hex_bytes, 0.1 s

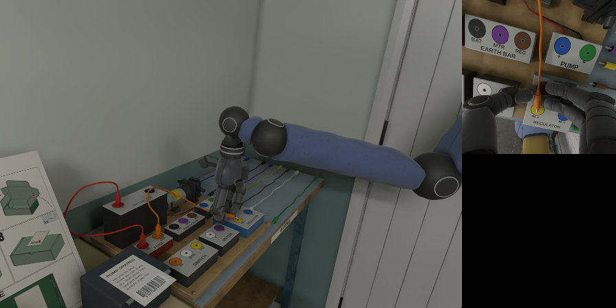R 22 441 749, 0 100 0, 37 0 93, 19, tips 0 -22 158, 15 20 160, -15 20 159. Base. Camera 1304, 3 33 94, 100 -8 0

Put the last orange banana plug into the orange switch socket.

800800800800800800EE3800800800800800800800800800800800800
